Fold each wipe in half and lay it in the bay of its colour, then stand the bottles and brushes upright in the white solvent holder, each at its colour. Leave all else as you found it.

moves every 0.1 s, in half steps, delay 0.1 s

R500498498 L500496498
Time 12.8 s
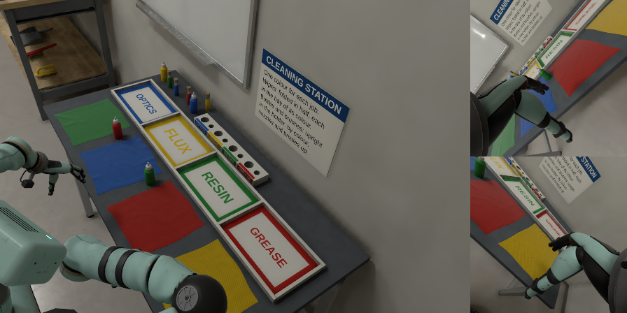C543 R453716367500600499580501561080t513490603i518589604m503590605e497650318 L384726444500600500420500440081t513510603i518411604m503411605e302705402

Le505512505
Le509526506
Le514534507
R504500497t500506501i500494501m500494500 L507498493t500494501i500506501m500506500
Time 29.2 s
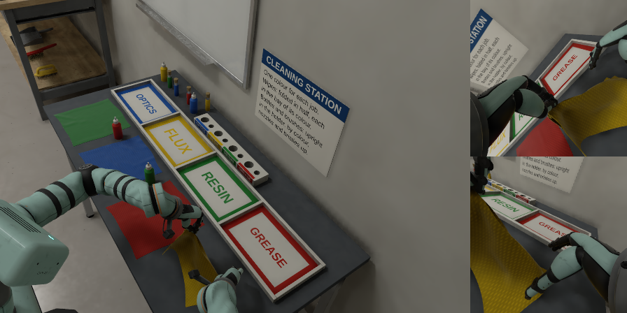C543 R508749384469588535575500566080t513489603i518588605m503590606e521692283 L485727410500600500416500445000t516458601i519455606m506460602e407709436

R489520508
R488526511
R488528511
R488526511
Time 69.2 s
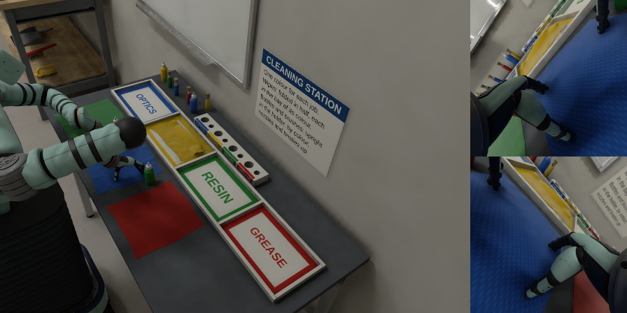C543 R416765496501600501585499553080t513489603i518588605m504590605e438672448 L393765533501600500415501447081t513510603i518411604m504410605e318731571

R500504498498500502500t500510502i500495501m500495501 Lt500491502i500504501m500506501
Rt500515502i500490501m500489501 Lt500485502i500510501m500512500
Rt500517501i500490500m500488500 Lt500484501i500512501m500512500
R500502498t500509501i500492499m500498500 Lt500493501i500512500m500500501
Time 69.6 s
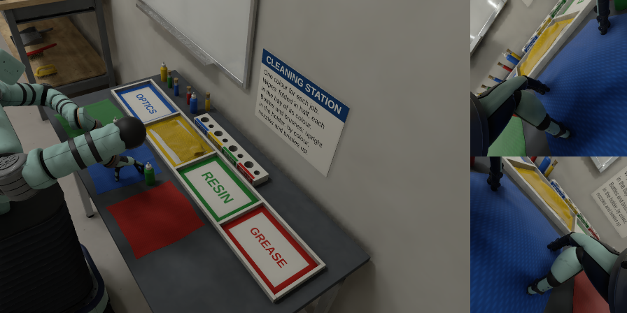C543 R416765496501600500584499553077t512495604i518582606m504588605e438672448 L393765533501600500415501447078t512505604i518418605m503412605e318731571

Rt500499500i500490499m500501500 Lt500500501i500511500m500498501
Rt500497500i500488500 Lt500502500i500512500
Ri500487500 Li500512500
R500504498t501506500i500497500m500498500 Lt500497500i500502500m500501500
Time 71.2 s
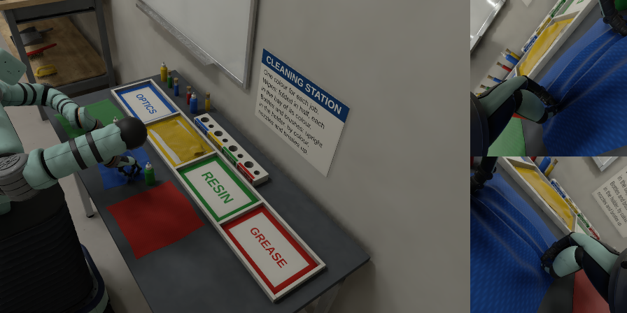C543 R417765496501600500585499553003t513536601i517545604m504558604e438671448 L393765533500600500415500447006t512468602i517457604m504443604e318731571

Ri500498500
Rt500496501i500499500 Lt501502501i500502500
Lt501502501i500501500
Rt500497501
Rt500497501i500500501 Lm500500501
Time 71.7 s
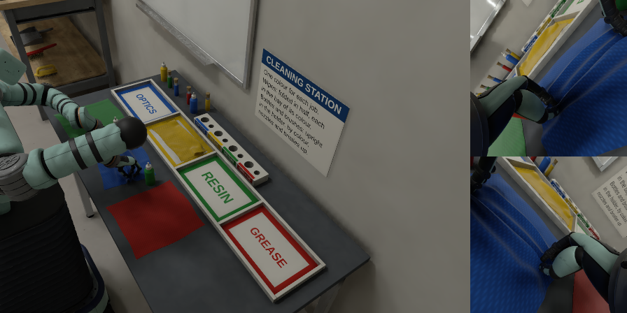C543 R417765496501600500585499553008t513530603i518545604m504557604e438671448 L393765533501600500415500447008t512471604i518458605m504443604e318731571

Rm500501501 Lt500502501
Rt500492502i500508502m500506501 Lt500508502i500492502m500495501
R495502497t500477503i501525503m500518502 L495502497t500523503i501474504m500482502
Rt500468501i500539501m500523502 Lt500535501i500462502m500474502
Rt500466499i500539499m500524500 L498504498t500535499i500459499m500476500
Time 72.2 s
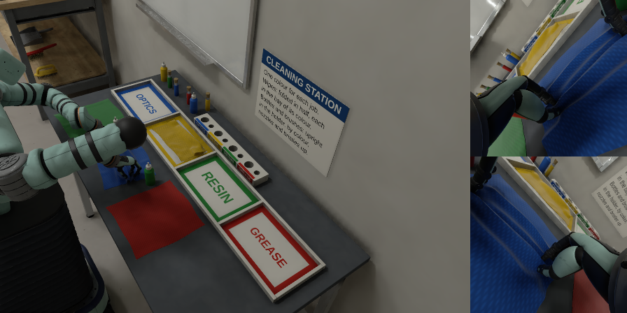C543 R416765496501600500585499553018t513525605i518549606m504563606e438671448 L393765533501600500415500447017t512475605i518453606m504438606e318731571

Rt501470495i500537494m500520497 L500506500t501529495i500460494m500479497
Rt501476493i500532491m500511497 L502506502t501512497i500467490m500485496
R502504498500500500500t500482493i500512495 Li500478491
Rt500492497i500498501m500507500e497498505 L498500498i500489495m500496499
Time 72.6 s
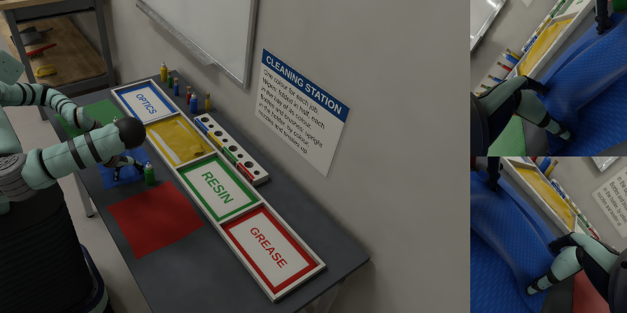C543 R416765496501600500584499553080t513489603i517592603m504585605e438671448 L392765532501600500415500447081t513511603i518411604m504411605e318731571

Rt500504502i500493503m499507500 L495500497t500491503i500509504m500506502
R498500498t500509504 Lt500480504i500522508m500512503
Rt500510504i500497501m499499501 L497500496t500469503i500528507m500516502
Rt500514504i500494502m500494501 Lt501471503i500523504m500515501
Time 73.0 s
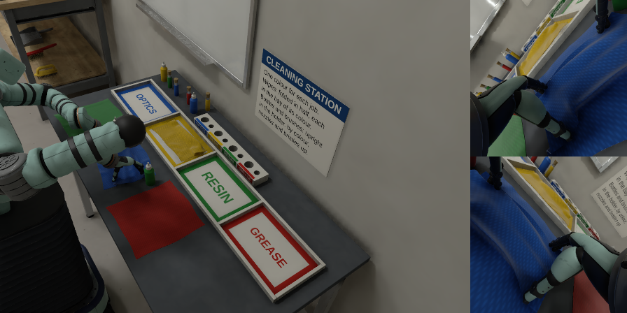C543 R416765496501600501584499554080t513486602i517589604m504588605e438671449 L392765532500600500415500447081t513507604i518411604m504410605e318731571

Rt500519504i500490503m500490501 L498502498t500484502i500510501m500508500
R500502498 L498504498502500498500t500494500i500501499
Rt500512502i500495501m500493500e497498505 Lt500501499i500496498m500498499
Rt500506501i500499500m500496500 Lt500503499i500494499m500498500
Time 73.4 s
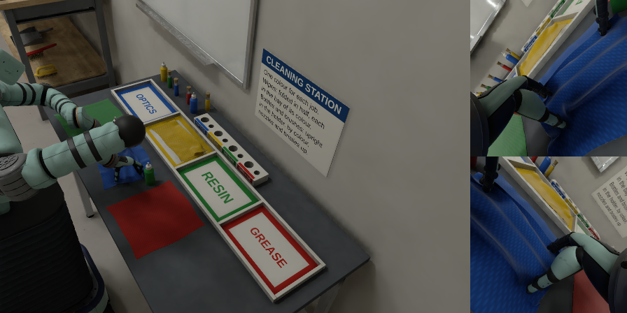C543 R415765496501600500584499554073t513496605i517580607m504582605e438671449 L392764532501600500415500447055t513494607i518429608m504423606e318731571

R500502498t499503501i500501500 L498506498t500503499i500495499
Rt499502500i500502499 L497504496t500503499
Rt499501500i500502499m500499500 Lt500504499i500498499
Rt499500500i500502499 L495504497t500505499
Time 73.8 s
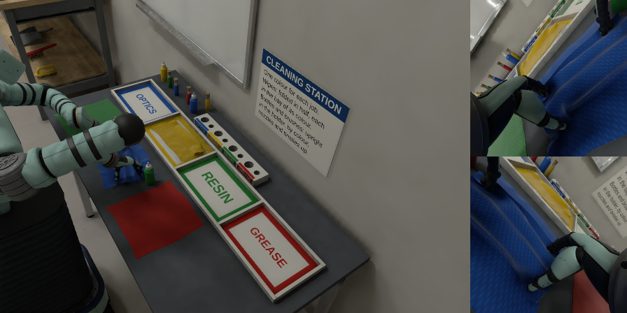C543 R416765496500600500584499554071t513497605i517581607m504580605e437670449 L392764532500600500415500447061t513496606i518423606m504421606e318731571

R497502496i500504499e494500509 L495504495
Rt499500500e494498509 Lm500501500
R497502496 L495502497i500501500
R497502496502500498500 L495502495
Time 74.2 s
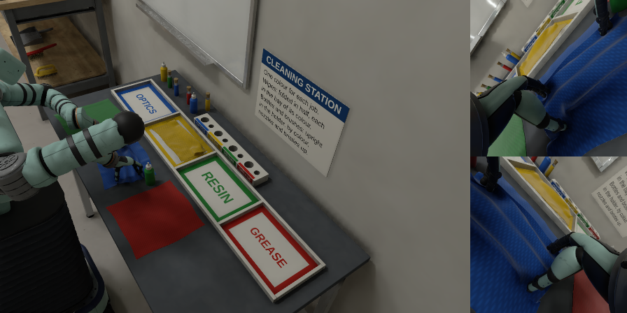C543 R415765496500600500585499553071t513497605i517581607m504580605e436668450 L391765531501600500415500447062t513496605i518422606m504421606e318732570

Rt500498500 L495502495
hold
Rm500501500 L495504497
R497504496
hold
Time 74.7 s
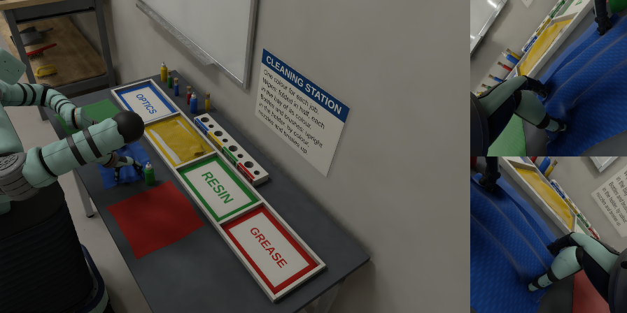C543 R415765496501600501585499553071t513497605i517582606m504580605e436668451 L391765531501600500415501447062t513496605i518423606m504421606e318732570

Re496502509
Ri501502499 L495506497
R497504496
Lm500501500
